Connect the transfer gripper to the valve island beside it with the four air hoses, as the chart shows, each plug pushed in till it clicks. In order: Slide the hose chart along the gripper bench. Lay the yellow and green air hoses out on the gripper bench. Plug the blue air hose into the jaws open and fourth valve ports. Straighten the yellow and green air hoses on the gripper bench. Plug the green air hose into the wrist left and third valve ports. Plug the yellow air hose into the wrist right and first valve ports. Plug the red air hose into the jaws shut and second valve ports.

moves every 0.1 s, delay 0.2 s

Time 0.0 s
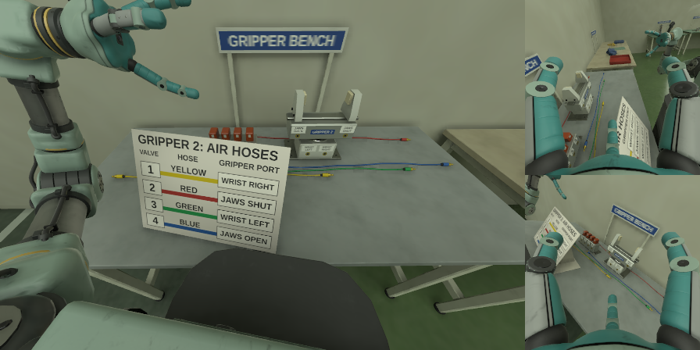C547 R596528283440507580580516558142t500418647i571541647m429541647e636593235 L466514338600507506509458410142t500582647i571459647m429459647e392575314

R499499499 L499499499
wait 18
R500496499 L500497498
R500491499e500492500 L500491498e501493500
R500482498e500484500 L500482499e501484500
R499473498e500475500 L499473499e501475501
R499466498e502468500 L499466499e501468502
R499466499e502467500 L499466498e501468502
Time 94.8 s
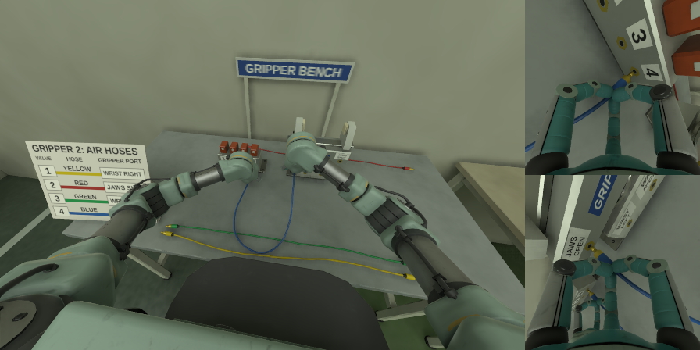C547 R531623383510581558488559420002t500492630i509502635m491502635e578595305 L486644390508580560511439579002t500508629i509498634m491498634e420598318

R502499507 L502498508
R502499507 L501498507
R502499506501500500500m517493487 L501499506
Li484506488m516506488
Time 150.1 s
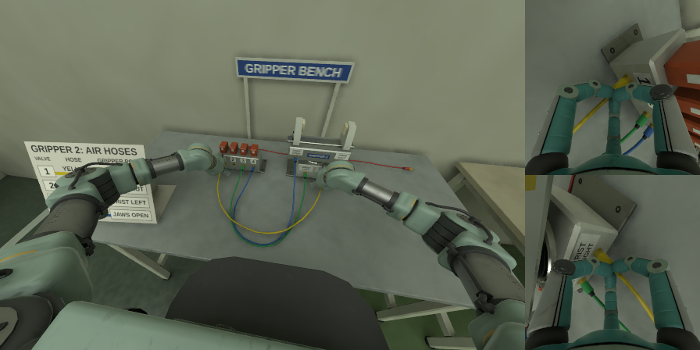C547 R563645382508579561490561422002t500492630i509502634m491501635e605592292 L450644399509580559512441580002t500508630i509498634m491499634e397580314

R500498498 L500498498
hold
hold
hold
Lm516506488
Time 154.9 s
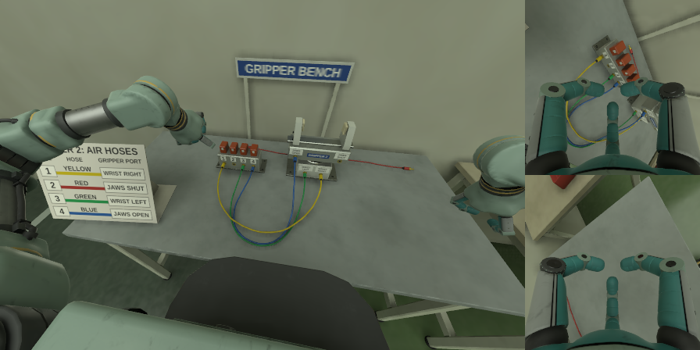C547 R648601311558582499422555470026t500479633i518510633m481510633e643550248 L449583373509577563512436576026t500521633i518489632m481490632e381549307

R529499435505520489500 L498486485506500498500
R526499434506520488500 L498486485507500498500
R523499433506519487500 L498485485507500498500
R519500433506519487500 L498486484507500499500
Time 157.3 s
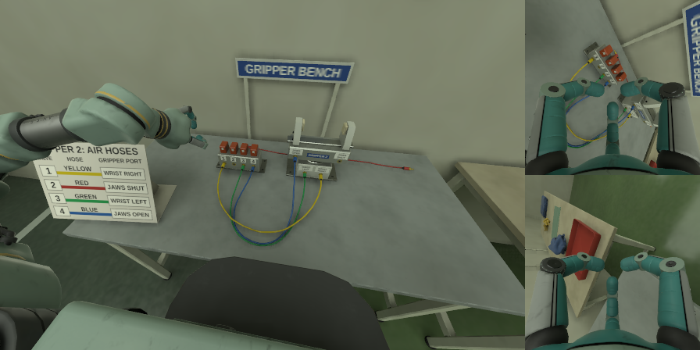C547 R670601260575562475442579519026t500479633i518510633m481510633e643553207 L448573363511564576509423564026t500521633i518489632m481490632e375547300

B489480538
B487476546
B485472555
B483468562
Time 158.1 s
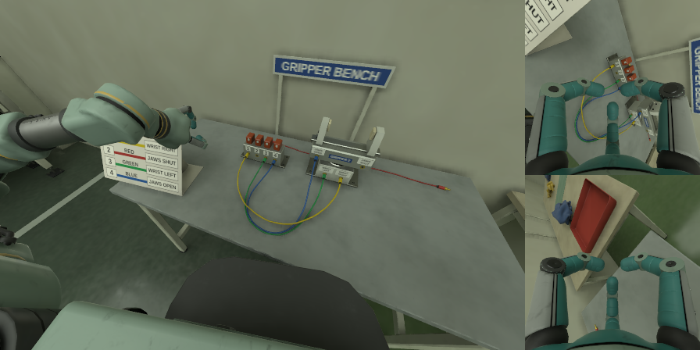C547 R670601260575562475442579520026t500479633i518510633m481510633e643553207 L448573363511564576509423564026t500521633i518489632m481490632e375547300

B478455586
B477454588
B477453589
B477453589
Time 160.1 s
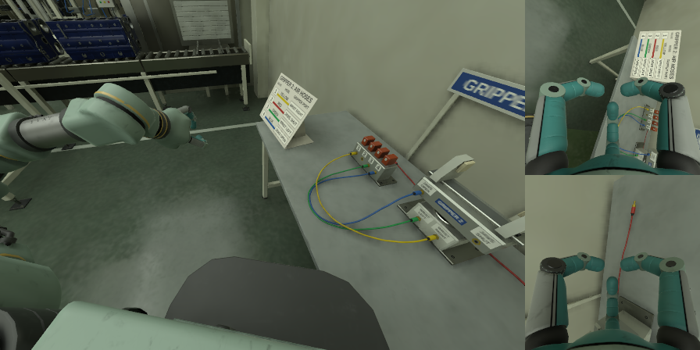C546 R670602260575562475441579520026t500479633i518510633m481510633e642553208 L448572363511564576509423564026t500521633i518489632m481490632e374547301

hold
hold
R500500499 L500499498
R499504499e501506502 L499504499e501506501
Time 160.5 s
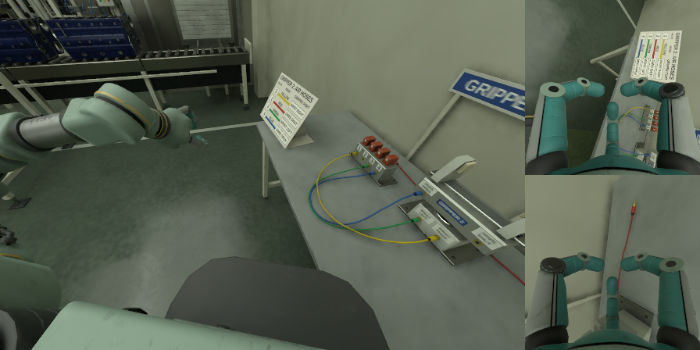C547 R670601260575562475442579519026t500479633i518510633m481510633e643553207 L448573363511564576509423564026t500521633i518489632m481490632e375547300

R499513499e501514502 L499513499e500515501
R499523499e501522502 L498524499e500524500
R499530499e501527503 L499531499e500530500
R500532499e501530503 L499533499e500532500
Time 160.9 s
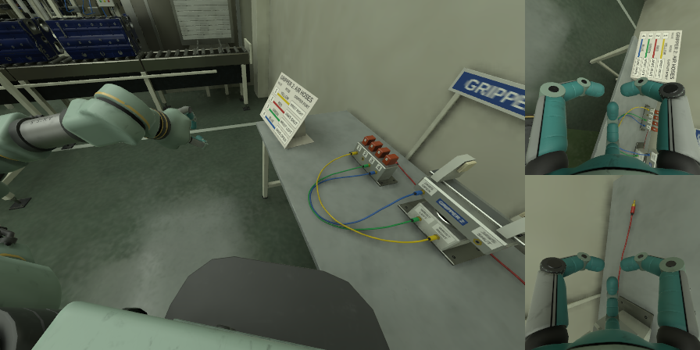C547 R670602260575562475442579520026t500479633i518510633m481510633e643553207 L448573363511564576509423564026t500521633i518489632m481490632e374547300

R500531499e501531502 L499532499e501532501
R499527499e500530501 L499527499e501529501
R499518499e500527500 L499519499e501524501
hold
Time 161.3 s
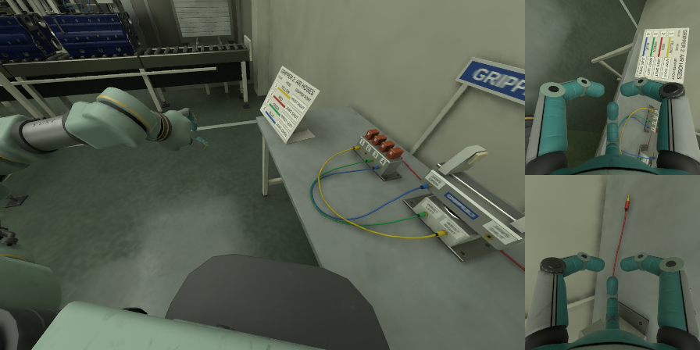C547 R670603260575562475442579519026t500479633i518510633m481510633e643553207 L448574363511564576509423564026t500521633i518489632m481490632e374547300

hold
hold
hold
hold
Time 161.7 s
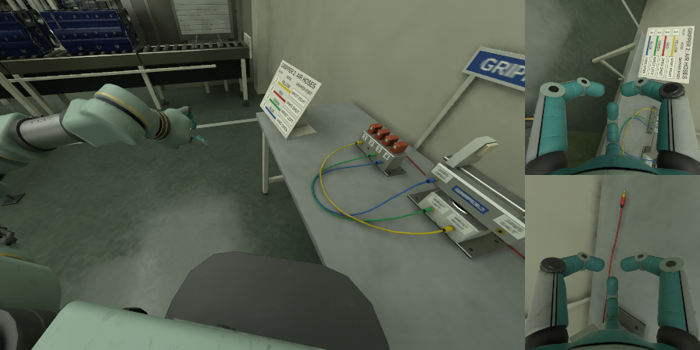C547 R670601260575562475441579519026t500479633i518510633m481510633e643554207 L448573363511564576509423564026t500521633i518489632m481490632e374547300

hold
R504501498500503501500
R509502496500506502500
R518505492499511503500
R526508489499516505500
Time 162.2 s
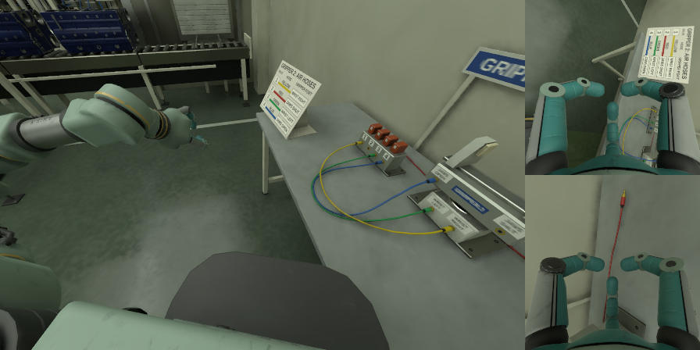C547 R670602260574562475442579520026t500479633i518510633m481510633e643554207 L448573363511564576509423564026t500521633i518489632m481490632e374547300

R532510486499520506500
R534511485500523507500
R534512484501524506500
R534512483502524506500
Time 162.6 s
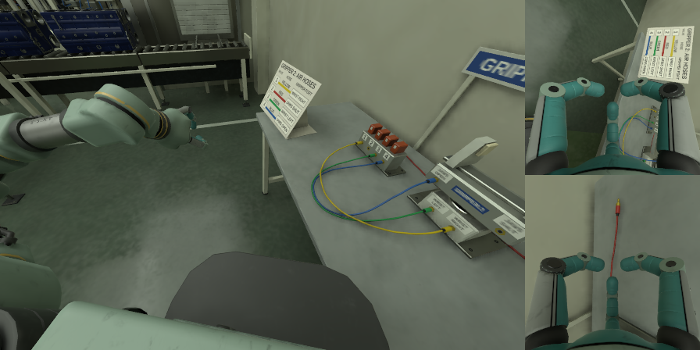C547 R677604257567565463441576528026t500479633i518510633m481510633e643553209 L448573363511564576509423564026t500521633i518489632m481490632e374547300

R533512482503524505500
R531511481505524505500
R530511481506524504500
R529511481507524503500
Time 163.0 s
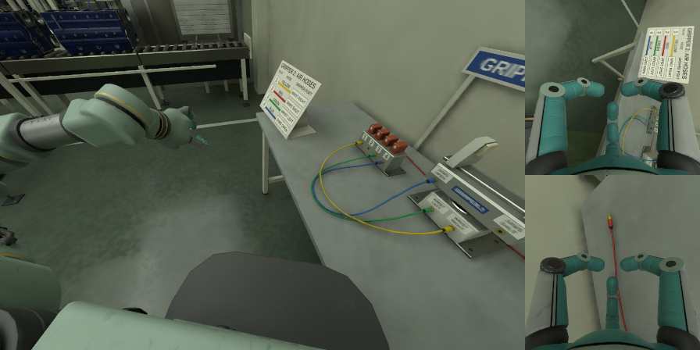C547 R688609251550570448446571544026t500479633i518510633m481510633e644553214 L448573363511564576509423564026t500521633i518489632m481490632e374547300

R528512480508523502500
R527512479508523500500
R525511478509522499500
R523510479508521499500
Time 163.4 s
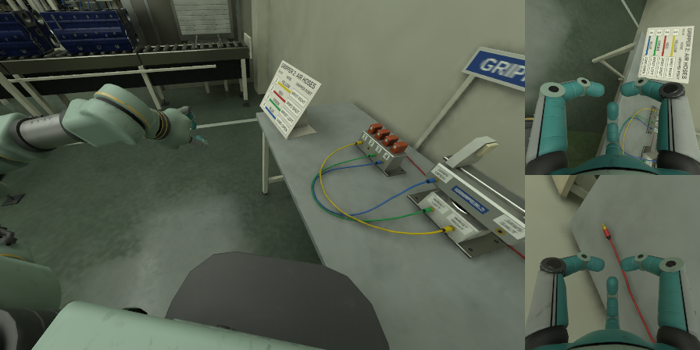C547 R697613246531575442457566562026t500479633i518510633m481510633e645553220 L448573363511564576509423564026t500521633i518489632m481490632e374547300

R518508482507517499500
R513505487506512498500
R507502492504507498500 L499499499
R503500496
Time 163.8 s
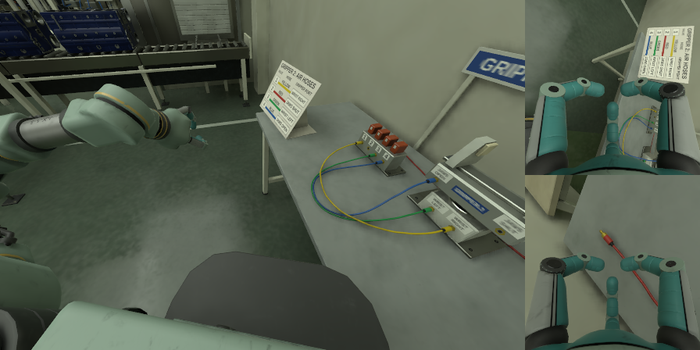C547 R705617239517580443474560576026t500479633i518510633m481510633e645554225 L448573363511564576509423564026t500521633i518489632m481490632e374547300

hold
R499498499500500500500
R499498499
hold
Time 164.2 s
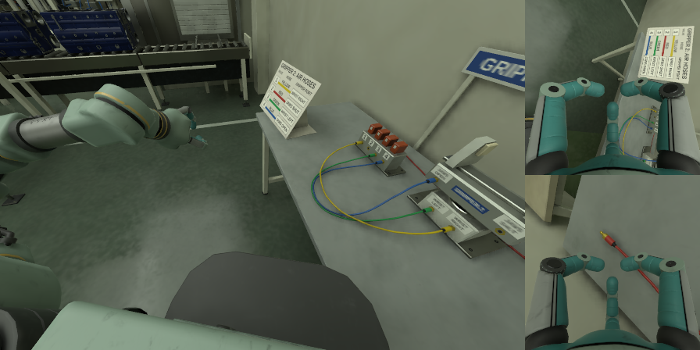C547 R707619237515582445479557579026t500479633i518510633m481510633e645554226 L448573363511564576509423564026t500521633i518489632m481490632e374547300

hold
R500504494500501500500
R501511489
R503521480500502500500
R504528475500503500500
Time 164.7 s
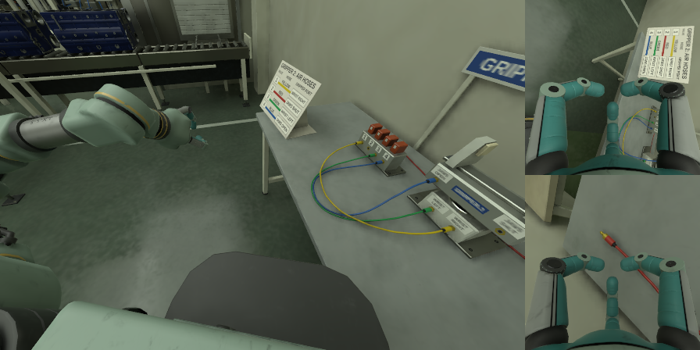C547 R707619237514582444480557579026t500479633i518510633m481510633e645554226 L448573363511564576509423564026t500521633i518489632m481490632e374547300

R505531472500504500500
R505531473
R503527479500502500500
R502521486
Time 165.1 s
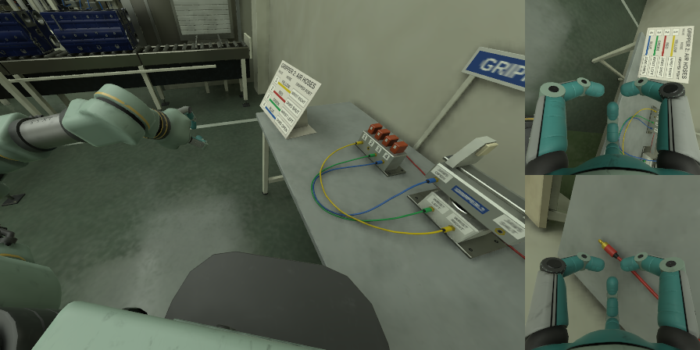C547 R709628229512582444482558580026t500479633i518510633m481510633e645556227 L448573363511564576509423564026t500521633i518489632m481490632e374547300

R500515493
R500510496
hold
R499502499
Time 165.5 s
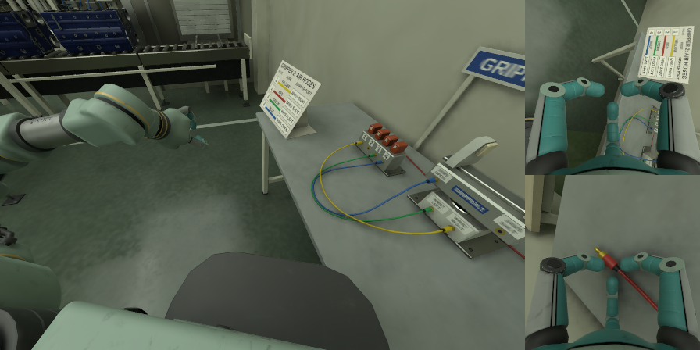C547 R710636225511582443483558580026t500479633i518510633m482510633e645559229 L448573363511564576509423564026t500521633i518489632m481490632e374547300

Ri500501500
R499501499t500505500i496499500m504499500
Rt500506500i496498500
Rm505499500
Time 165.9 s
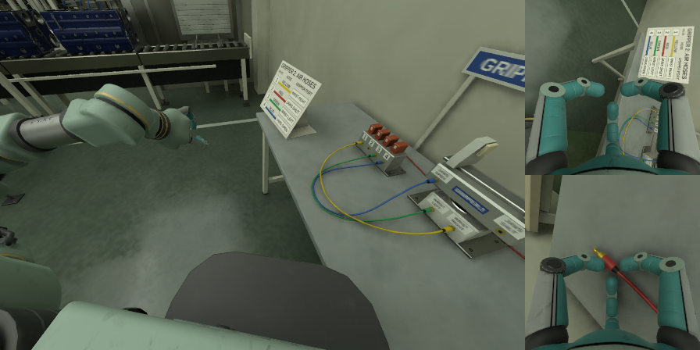C547 R710637225512582444483557580026t500479633i518510632m481509632e645560230 L448573363511564576509423564026t500521633i518489632m481490632e375547300

Rt500501500i496499500m505499500
Rt500498500i496498500m504498500
R499501500i496498500m504498500
Ri496498500m504498500
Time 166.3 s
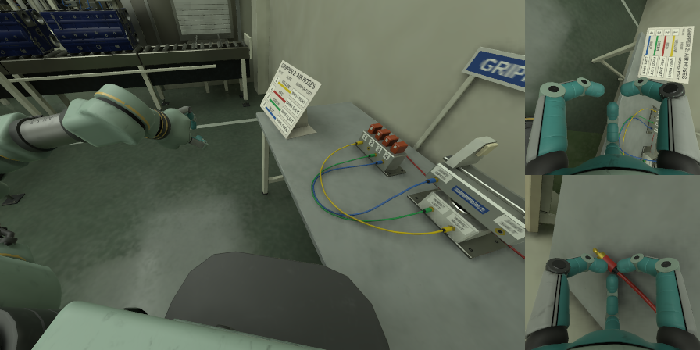C547 R710637224512582444483558580016t500483632i514508632m486507632e645560230 L448573363511564576509423564026t500521633i518489632m481490632e375547300

Ri496498500m504499500
Ri500501500m504499500
Rt500501500i499501499m501501500
Rt500505499i494498497m505498497
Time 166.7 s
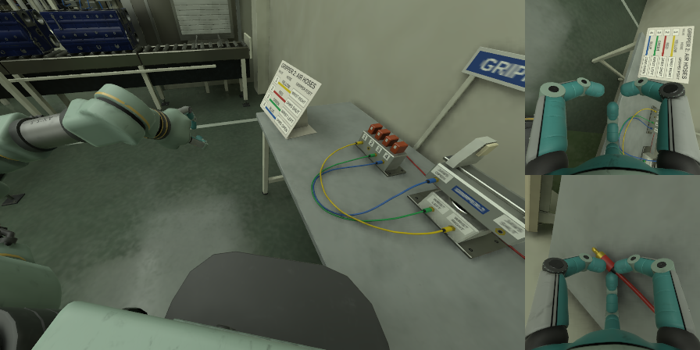C547 R710637225511582444483558580012t500481632i511505633m490505632e645560230 L448573363511564576509423564026t500521633i518489632m481490632e375547300

Rt500505498i494498497
hold
hold
R499501499
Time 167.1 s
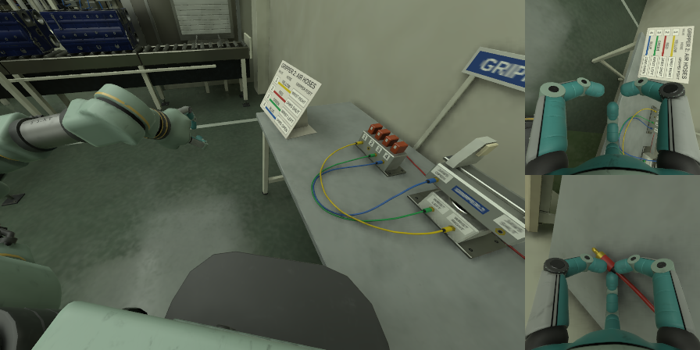C547 R710637225512582443483558580011t500483632i511505633m490505633e645560230 L448573363511564576509423564026t500521633i518489632m481490632e375547300

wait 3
R499500499
R499497499
R499492499
R499486499
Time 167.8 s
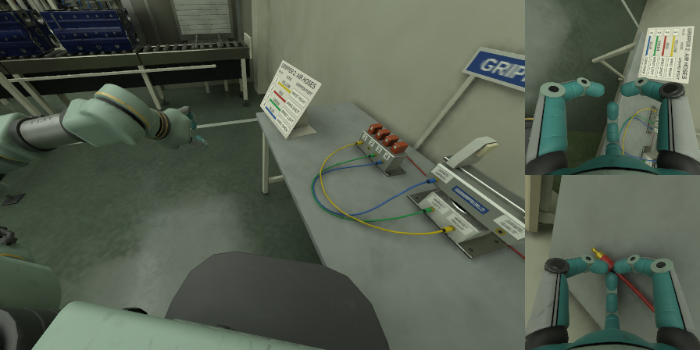C547 R710637225512582443483558580009t500485630i511505633m490504633e645560230 L448573363511564576509423564026t500521633i518489632m481490632e375547300

R499481499i494498497m505498497
R498481499t500502500i494498496m506498496
R498484499i493497496m507497496
R499490499t500503499i492497495m508497495
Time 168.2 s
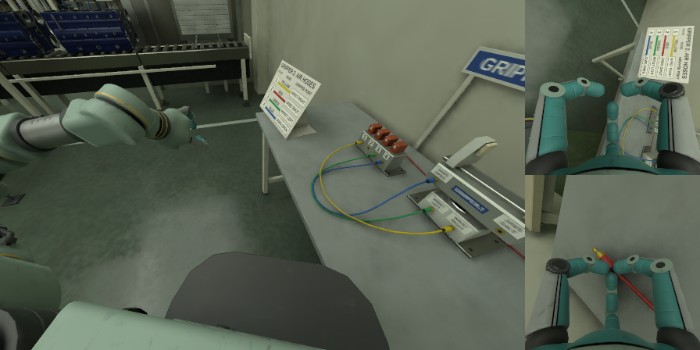C547 R710634225511582443483558580008t500486630i510505632m490504632e645559228 L448573363511564576509423564026t500521633i518489632m481490632e374547300

R499494499t500503499i491496494m509496494
Rt500504499i490496494m510496494
hold
Rt500503499m510496493
